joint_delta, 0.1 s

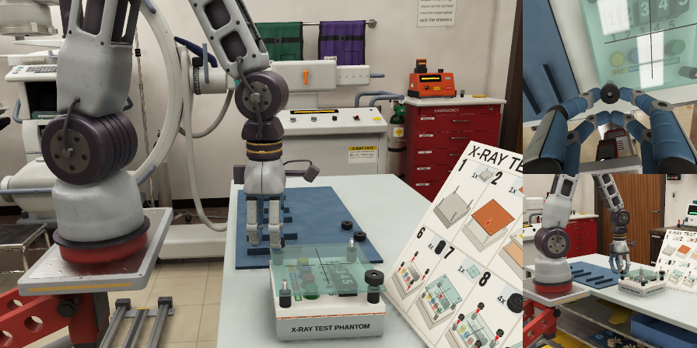R joints 16 11 143 1 25 83, 584 -89 99, 0 1 -100, -18 -98 -1, 21, tips 19 -18 146, 18 19 146, -18 7 142, -18 -7 142. Torso joints 425. Base. Camera 540 -774 405, 5 96 -26, 100 -6 -3

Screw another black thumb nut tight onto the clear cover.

R482501498494501838485t500511496i500485494m500498499r500502499 B500500500
